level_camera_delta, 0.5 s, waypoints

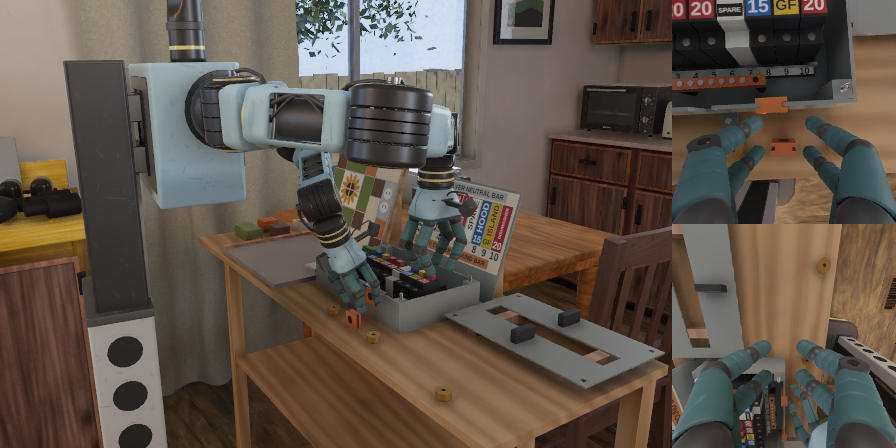R 161 331 953, 0 100 0, -85 0 -52, 26, tips 19 -21 131, 19 21 131, -19 21 131, -19 -21 131. L 41 441 1075, 33 93 17, 46 0 -89, 43, tips 19 30 131, 19 -30 131, -19 -29 131, -19 30 131. Base. Camera 497, 0 26 96, 100 2 0

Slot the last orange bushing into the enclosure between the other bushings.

R500500500500500500501t500500500i500500500m500501499r500500500 L500524500500500500501t500500500i500500500m500499500r500500500
